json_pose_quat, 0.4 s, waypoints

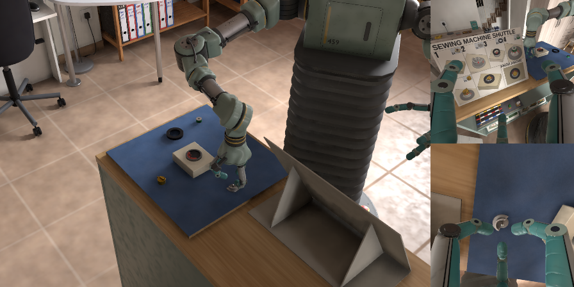R 523 -237 49, 0 0 -100, -74 -67 0, 34, tips 0 -25 132, 22 13 132, -22 13 133. L 431 205 260, 55 -75 -37, -63 -66 41, 142, tips 0 82 147, 71 -41 147, -71 -41 147. Base. Camera 1571 47 1114, -72 -24 -65, -31 95 0
{"right": {"position": [0.523, -0.237, 0.049], "rotation": [0.002, 0.914, -0.406, 0.001], "gripper": 0.034, "thumb": [0.000, -0.025, 0.132], "index": [0.022, 0.013, 0.132], "middle": [-0.022, 0.013, 0.133]}, "left": {"position": [0.431, 0.205, 0.260], "rotation": [0.363, 0.803, -0.196, 0.431], "gripper": 0.142, "thumb": [0.000, 0.082, 0.147], "index": [0.071, -0.041, 0.147], "middle": [-0.071, -0.041, 0.147]}, "base": [0.000, 0.000, 0.000]}

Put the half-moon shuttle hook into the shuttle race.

{"right": {"position": [0.523, -0.237, 0.015], "middle": [-0.022, 0.012, 0.132]}}
